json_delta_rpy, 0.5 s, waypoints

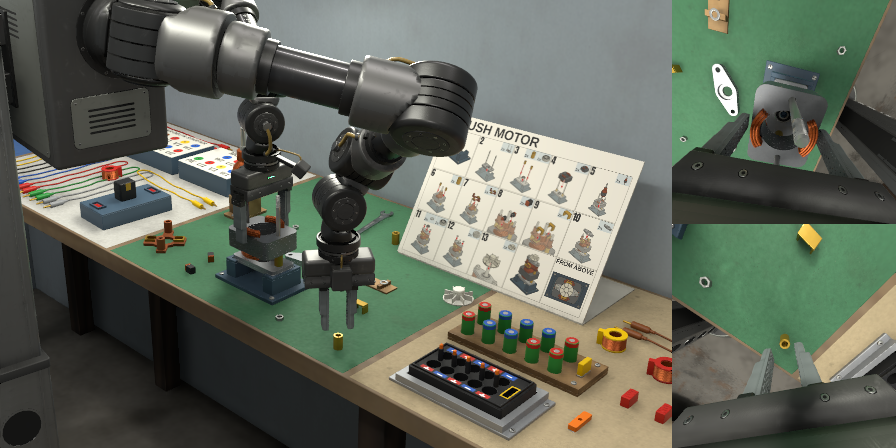R 341 -321 934, 0 0 -100, 87 -50 0, 30. L 379 -47 992, 0 0 -100, -99 -15 0, 93. Base. Camera -479 -1361 1678, 57 72 -40, 79 -61 1

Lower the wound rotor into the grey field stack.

{"right": {"position": {"x": -0.2, "y": 0.0, "z": 0.6}}, "left": {"position": {"x": -1.0, "y": 0.4, "z": 15.0}}, "base": {"forward": 0.1, "left": 0.0, "turn_left": 0.0}}
